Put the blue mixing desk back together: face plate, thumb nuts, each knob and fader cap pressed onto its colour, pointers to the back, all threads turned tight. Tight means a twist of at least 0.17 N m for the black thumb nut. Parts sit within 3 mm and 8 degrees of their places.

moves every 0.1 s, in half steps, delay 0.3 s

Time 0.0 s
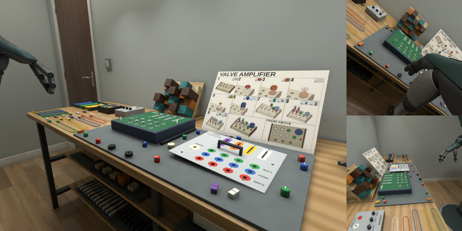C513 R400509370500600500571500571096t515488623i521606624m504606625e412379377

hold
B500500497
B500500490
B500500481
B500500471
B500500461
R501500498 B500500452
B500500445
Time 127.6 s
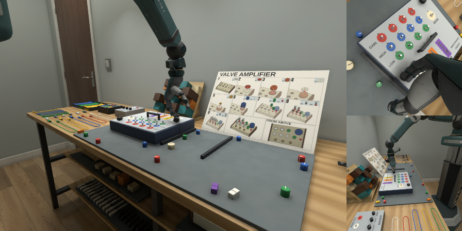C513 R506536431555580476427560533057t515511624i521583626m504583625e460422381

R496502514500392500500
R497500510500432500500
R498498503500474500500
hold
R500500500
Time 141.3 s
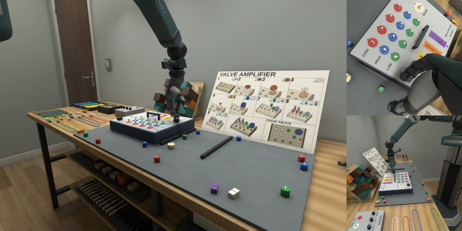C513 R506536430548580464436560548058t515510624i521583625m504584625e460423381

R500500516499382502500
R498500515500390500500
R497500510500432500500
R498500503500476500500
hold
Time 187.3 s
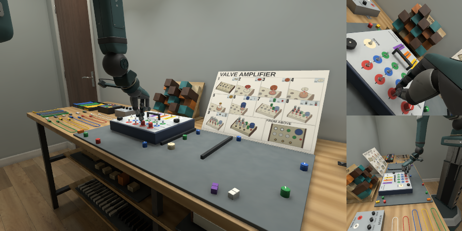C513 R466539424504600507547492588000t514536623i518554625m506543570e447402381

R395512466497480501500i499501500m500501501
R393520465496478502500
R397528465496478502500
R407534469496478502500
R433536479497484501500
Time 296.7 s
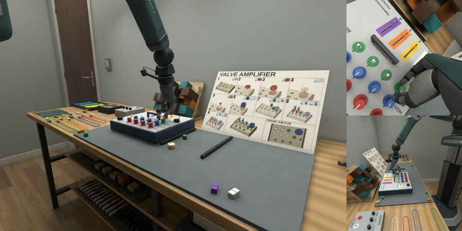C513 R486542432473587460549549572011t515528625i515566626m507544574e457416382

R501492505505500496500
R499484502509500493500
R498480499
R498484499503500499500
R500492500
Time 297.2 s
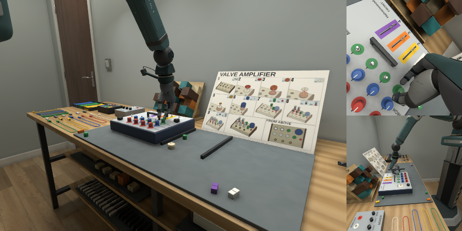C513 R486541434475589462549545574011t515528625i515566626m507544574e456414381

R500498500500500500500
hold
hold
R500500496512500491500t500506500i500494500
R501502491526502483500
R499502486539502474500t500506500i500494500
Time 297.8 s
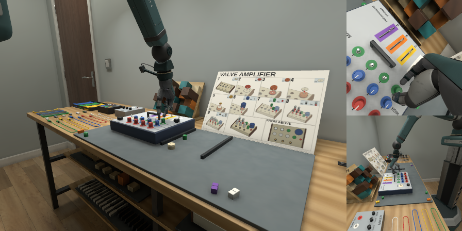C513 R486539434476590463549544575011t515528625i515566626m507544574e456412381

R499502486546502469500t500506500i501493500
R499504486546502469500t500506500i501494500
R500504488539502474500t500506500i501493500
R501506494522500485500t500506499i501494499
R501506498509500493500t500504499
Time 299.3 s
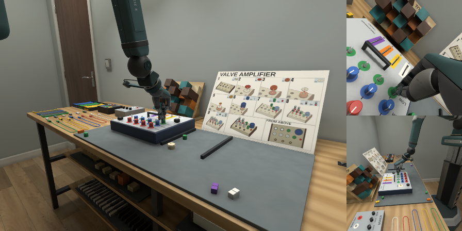C513 R487542431505600508556490582000t515542624i516553626m507544568e456409379

Rm500501498
hold
hold
R496508500t500510496i500485494m500500499
R493488500497498501500t499501498i499494497m500499503
R477474500497492498500t499489500i498506499m500499507
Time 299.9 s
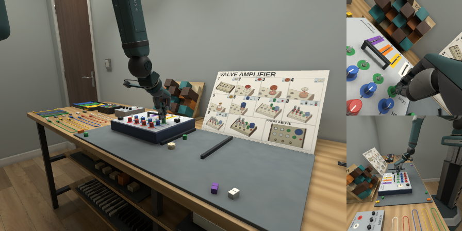C513 R488542431505600508556490582000t516543624i519554626m507544565e456409379

R454464496497484494500t501485501i499513500m500499509
R421476496496474491500t500487501m500498505
R397494498494464487500m500500503
R385506498493458484500t500497500m500501502
R379510496496456484500
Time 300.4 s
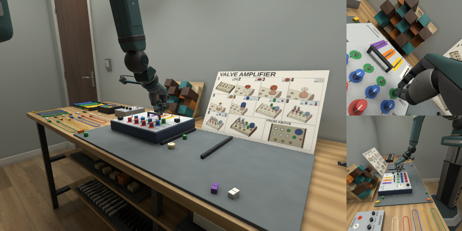C513 R483537431507600506551491586000t515535624i516558625m507543571e453403378

R377512495496456484500
R377512495496456484500
R377512495496454484500
R377514495497454485500
R377514495498452483500
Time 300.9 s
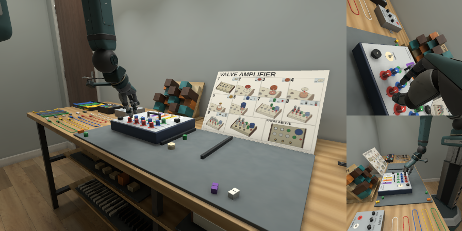C513 R454538430520598507514491599012t515528624i515566626m507544574e438401384

R379514494500452484500
R384520492502454485500
R396528492501458487500
R426532496501472491500
R459530499500484496500
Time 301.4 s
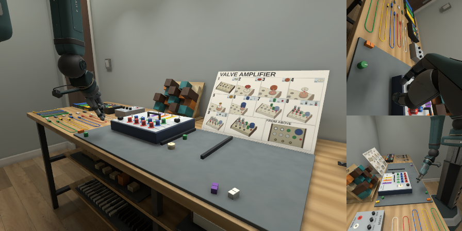C513 R423541429531594516470494595012t515528624i515566626m507544574e418404390

R481520501
hold
hold
hold
hold
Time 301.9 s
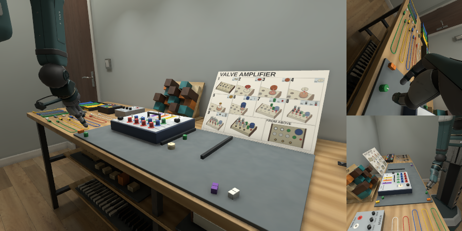C513 R407548428534591524449497586012t515528624i515566626m507544574e407411394

hold
R498522499
R498544499
R499548502
R500540500
R501524498
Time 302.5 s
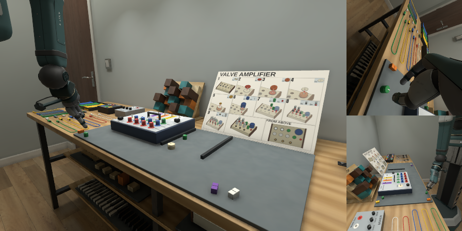C513 R406549428534591524449497586012t515528624i515566626m507544574e407413394

R500508500
hold
hold
Rt500506500i500493499
hold
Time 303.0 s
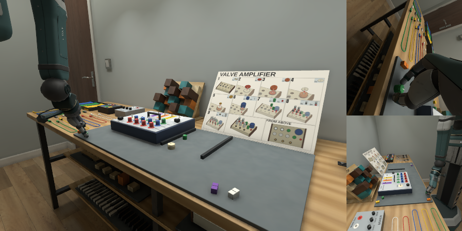C513 R406558428534591524449497586012t515528624i515566626m507544574e406421396

hold
Rt500502500
Rt500503499i500497499m500500499
Rt500507498i501493498m500500497
hold
Rt500508498i501492498m500500497
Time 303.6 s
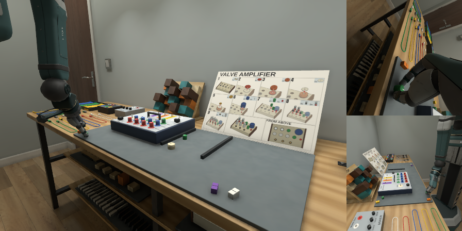C513 R406558428534591524449497586006t515532625i515561625m507544574e406421396

Rt501507498m500500497
Ri501493498m500500497
Rm500500497
Rm500500497
Rt501505499i501496499m500500497
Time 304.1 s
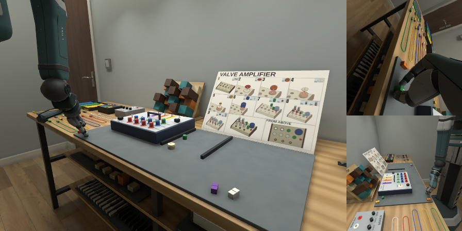C513 R406558428534591524449497586004t515533624i516560625m507544571e406421396

Rt500503499i500497499m500500497
Rm500500499
Rm500500501
R500496500
R500480500
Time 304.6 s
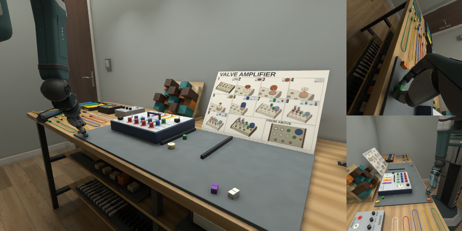C513 R406558428534591524449497586005t515532624i516560625m507544566e406421396

R504460500
R521446503500504500500
R544442507500510500500
R570448511500518500500
R590460516500522500500
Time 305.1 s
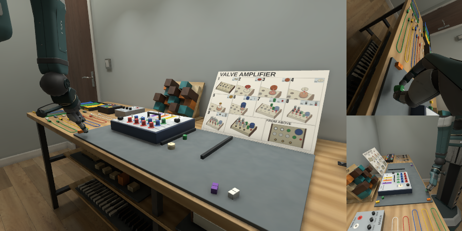C513 R407552428534591524449497586005t515532624i515561625m507544567e407417395

R601472518500524500500
R605482518500524500500
R608486517501524498500t501505499i501495499
R608486517501522498500
R609486515498522499500t501506498i501494498m500500499
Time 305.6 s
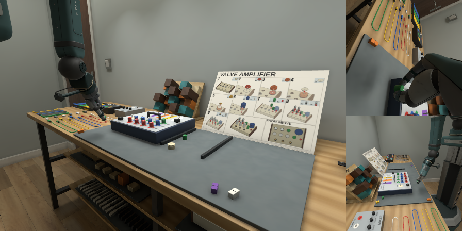C513 R431541432538591516468496595005t515532624i515561625m507544567e423404390

R609486515500522500500t500507498i501493498m500500498
R608488517500520500500m500500497
R606490516500520500500
R599498514501518498500i501493498m500501498
R584506510501514498500
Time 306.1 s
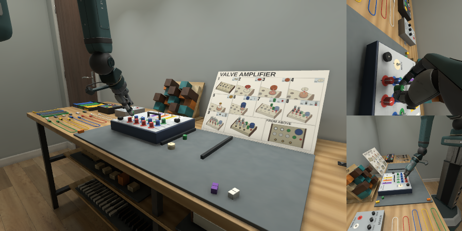C513 R457537436540591509486497599004t516533624i516560625m507544566e435403386

R556516507500508500500
R530520504500504500500t501506499i501494498
R512514500t501505499i501495498
R504504500t500503499i500497499m499499501
Rm499499503
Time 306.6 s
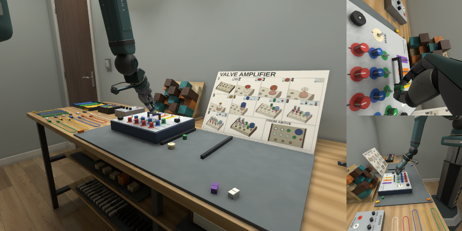C513 R477539439541591504499497600005t515533624i516560625m507545563e446406383

R501500498500500500500
Rm500499503
R498504499
R498508499
R498510499
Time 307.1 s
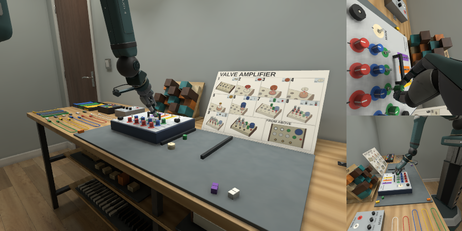C513 R478540439541591503499497600005t515532624i516561625m506544566e448408384

R500510500
R500512500
R500514500
R500510500
hold
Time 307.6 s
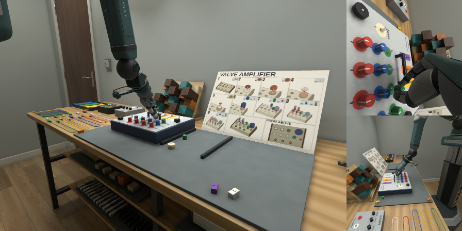C513 R478542439541591503499497600004t515533624i515561625m506543567e448410384

hold
Rt500502500i500497499
R500500500t500501500i500499500
Rt500499500i500501500
Rt500497500i500503500
hold
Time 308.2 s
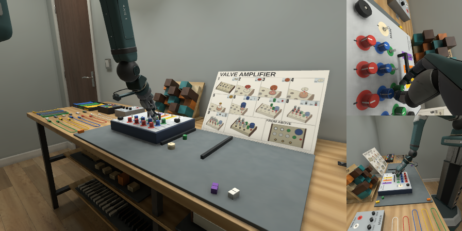C513 R478544439541591503499497600005t515533624i515561625m506543567e448412385

hold
R500500500497498498500i500502500m500500502
R496498502479484497500m500500505
R493494505459470495500t500499500m500500505
R491492504450460494500m500500504
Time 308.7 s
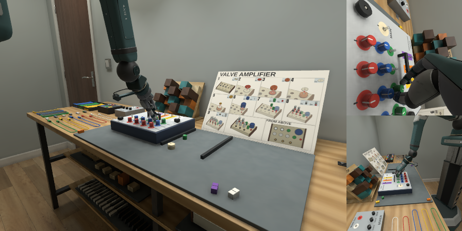C513 R478544439541591503499497600009t515530624i516564625m506544567e448412385

R491494499450458498500
R493494500451458501500m500500502
R496496500454456503500
R497498498455454506500
R499498495458458508500
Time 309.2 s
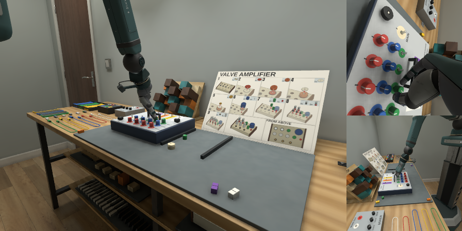C513 R477543439547587485473530591010t515529624i516565625m506543573e446409385

R503498495475476506500
R508500498
R509500505497500501500
R506500510
R507500511
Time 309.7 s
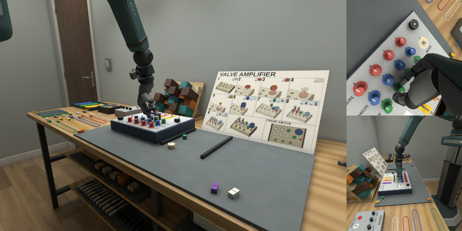C513 R476542438551581472442556559010t515529624i516565625m506543574e445414387

R509500508i499500500
R512500507500502500500
R513500505
R512500503500502500500
R509500501
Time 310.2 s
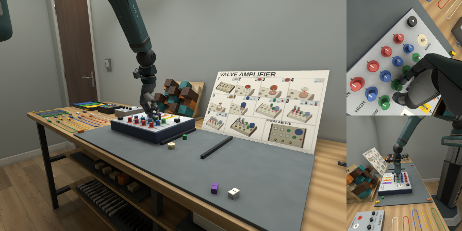C513 R479542440551581471442557558011t515529624i515566625m506543574e446417388

hold
hold
hold
hold
R503500499
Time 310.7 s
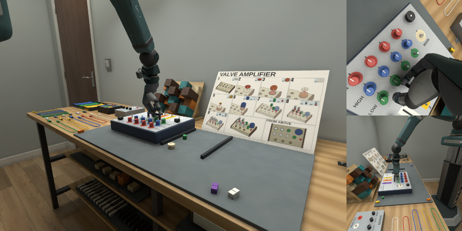C513 R481542441550581470443557559011t515529624i515566625m506543574e447418387

hold
hold
hold
hold
R500500504
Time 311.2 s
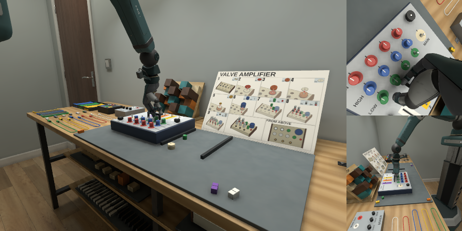C513 R482542440550581470443557559011t515529624i515566625m506543574e448418387

R502498508503500499500
R501492505506500497500
R500484500509500496500
R499480497506500497500
R498482499
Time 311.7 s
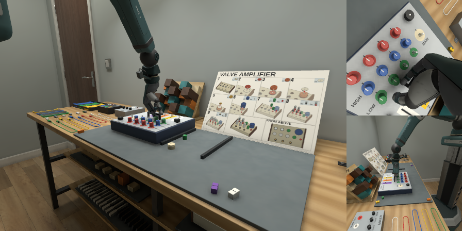C513 R482542442551581471443557560011t515529624i515566625m506543574e447418387

R500490500
hold
hold
hold
R498500499509518501500t500504500i501495500
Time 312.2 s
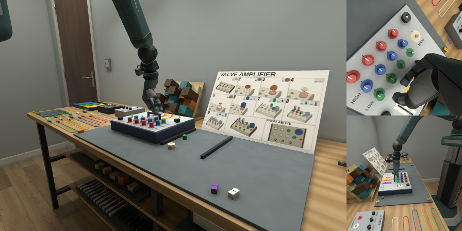C513 R482538441552581474444555562011t515529624i515566625m506543574e447413386

R498502499518538501500
R499502497526556504500i501495500
R499500497534568506500t500503500i500495500
R499500495542578511500t500503500i500495500
R498502492549584515500t500503500i500495500
R497502489552582519500t500503500i501495500
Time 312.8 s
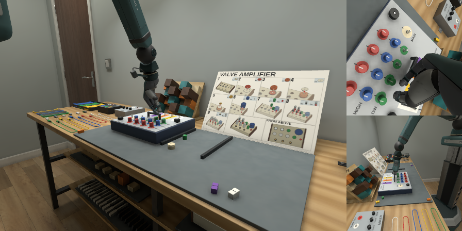C513 R481538441542586471467544584005t515532624i516561625m506543574e447409384

R498504487551578523500t500503500i501495500
R499504490547566523500t500503500i501495499
R498504492540550519500t499504500
R499504495523528511500i500498500
R501506498t500504500
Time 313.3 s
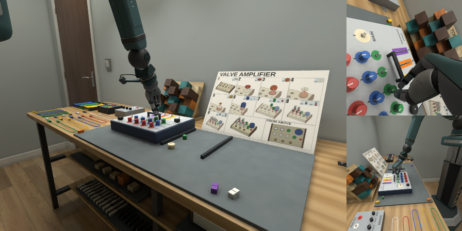C513 R479540439511599494534502594000t515537624i517554626m506543574e450406382

R502510501t500504500
R500514500t501503499i501496499
R501516498t501505499i501494498m500500498
R500524500t501509497i502489496m500500497
R500526500t501513495i502484494
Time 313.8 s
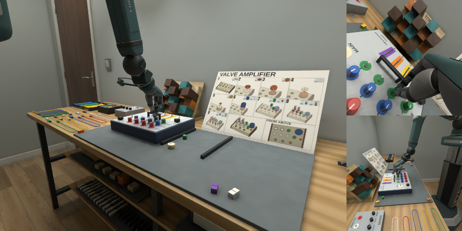C513 R479541439504600507550492586000t515540625i517553626m506543574e451408382

R500528500t501514495m500500497
R500528500m500500497
Rm500500497
R502528501
Rm500500497
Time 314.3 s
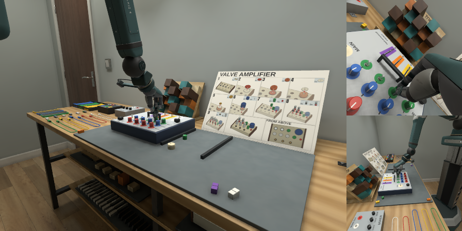C513 R479542439504600508550491586000t515541624i516552626m506543571e451409382

R502524501t502512496
R502510501t502506498i502491497m500500499
R503492499t501495500i500504499m500500505
R511478493498498496500t500487500i498514500m500500506
R525472482497496494500t500487500i498517500m500500506
R547482467493496489500i499512500m500500502
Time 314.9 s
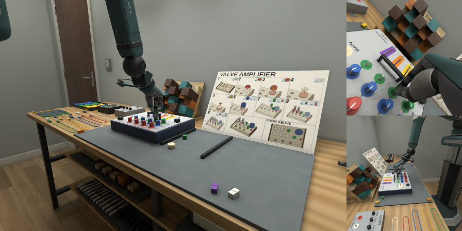C513 R479541439504600507550492586000t515541624i517551625m506543567e451409382

R566500455490494485500m500500502
R579514449488494481500i500501500
R582522446486492480500
R577530448487492483500
R570534453488494486500
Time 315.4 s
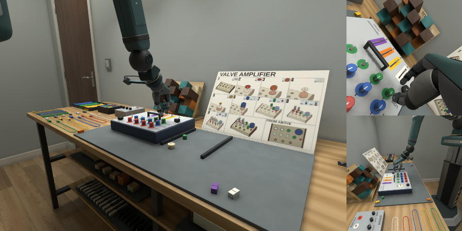C513 R491538431513599502546492589012t515527624i516566625m507543573e455405378

R547536467492496490500
R525532482496498495500
R510518492
R504506498
hold
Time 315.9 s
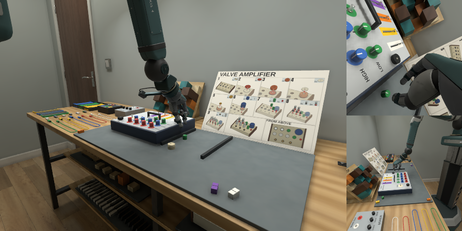C513 R507546420525596493540496591013t515527624i515566625m507543574e465412373

hold
R502522501
R502542501
R503548499
R500540500
R500522500
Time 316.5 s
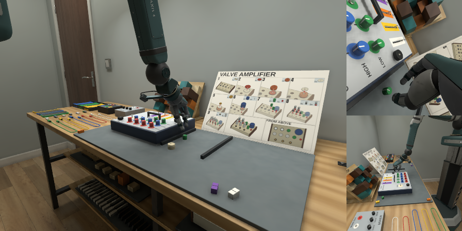C513 R508550419526596492540497592013t515527624i515566625m507543574e467416374

hold
hold
Rt500504500i500495500
hold
Rt500504500i500495500
Rt500504500i501495500
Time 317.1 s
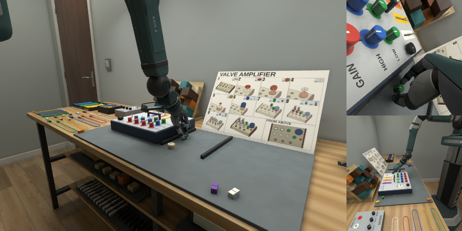C513 R509558419526596492540497591013t515527624i515566625m507543574e468423375

Ri501495500
Rt500499500i500499500
Rt500503499i500496498
Rt501507498i501492497m500500497
Rt501508498
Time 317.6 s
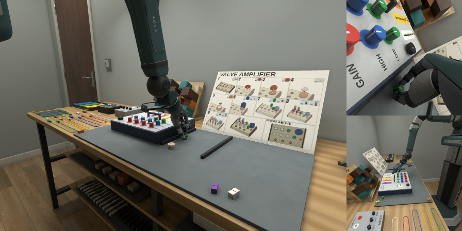C513 R509558419526596492540496591006t515531624i516560626m507543574e468423375

Rt501508498m500500497
Rm500500497
Rm500500497
Rm500500497
hold
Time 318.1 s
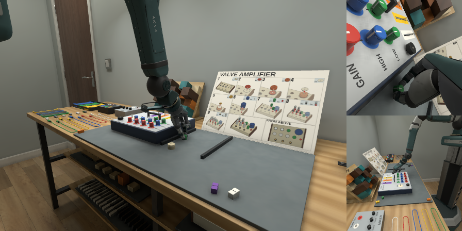C513 R509558419526596492540497591005t515531624i516559625m507544570e468423375

Rm500500497
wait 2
Rm500500497
R500498500
R500480500
R496460502m500501499
R485440510500496500500
